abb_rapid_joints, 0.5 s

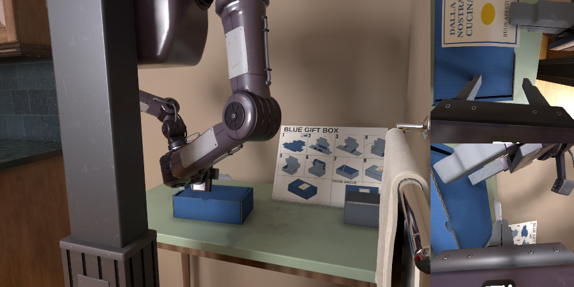R joints -15 13 -63 82 60 5 -71, 364 -26 933, 96 7 -26, 26 2 97, 0. L joints 42 32 -79 79 -63 -9 39, 357 67 882, -24 -36 -90, -96 -4 27, 82. Torso joints 945. Base. Camera -649 -485 1226, 90 40 -17, 40 -92 -3
T_ROB_R: MoveAbsJ [-15.2,12.9,-63.4,81.9,59.8,5.1,-71.4], vmax, fine, tool0;
T_ROB_R: g_MoveTo 0.0;
T_ROB_L: MoveAbsJ [42.2,31.7,-79.1,78.6,-62.6,-9.2,39.3], vmax, fine, tool0;
T_ROB_L: g_MoveTo 81.7;
Set_torso [944.8];
Set_base [0.0,0.0,0.0];

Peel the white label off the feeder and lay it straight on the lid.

T_ROB_R: MoveAbsJ [-15.0,12.2,-63.1,79.9,59.5,5.9,-70.3], vmax, fine, tool0;
T_ROB_L: MoveAbsJ [42.2,31.5,-79.2,78.0,-62.7,-9.0,39.3], vmax, fine, tool0;
T_ROB_L: g_MoveTo 82.1;
Set_base [-0.1,0.0,0.0];
